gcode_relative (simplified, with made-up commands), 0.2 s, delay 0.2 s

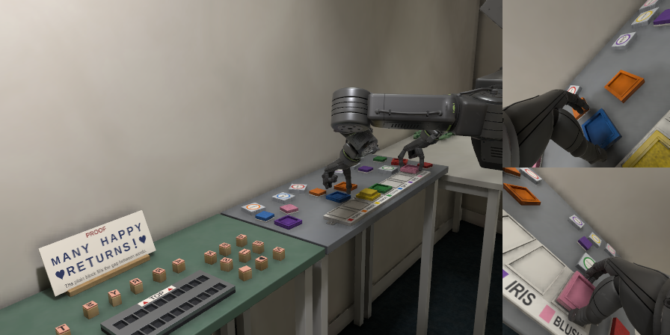R 434 -247 33, 0 0 -100, 100 0 0, 53, tips 13 7 105, 20 73 106, 5 73 105, -8 35 48, -18 34 43. L 526 108 38, 0 0 -100, -99 13 0, 68, tips 12 1 105, 20 -79 105, 5 -80 105, -8 -34 55, -18 -33 50. Base. Camera -230 1364 555, 64 -71 -29, -75 -66 -5

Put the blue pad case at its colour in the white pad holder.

T1 G91 G1 X-0.1 Y-0.1 Z-0.2 A0.0 B0.1 C0.3 S38.1
T2 G91 G1 X0.1 Y0.1 Z-4.5 A0.0 B0.0 C0.0 S58.1
T2 M100 (thumb) 0.0 -1.1 0.0
T2 M100 (index) 0.0 2.2 0.0
T2 M100 (middle) 0.0 2.3 0.0
